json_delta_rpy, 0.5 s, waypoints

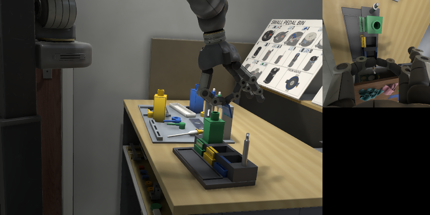R 325 -544 1021, 23 -14 -96, 88 -40 27, 0, tips 0 -12 158, 30 95 177, 0 9 160, -30 95 176. Base. Camera -450 -1146 1234, 64 73 -24, 76 -65 6

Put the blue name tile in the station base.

{"arm": {"position": {"x": -49.6, "y": -48.5, "z": -92.8}, "rotation": {"roll": 9.9, "pitch": 16.2, "yaw": 2.5}, "thumb": {"thumb_x": 0.0, "thumb_y": 5.3, "thumb_z": -3.4}, "index": {"index_x": 0.0, "index_y": 0.2, "index_z": -0.8}, "middle": {"middle_x": 0.0, "middle_y": -9.0, "middle_z": -5.0}}}
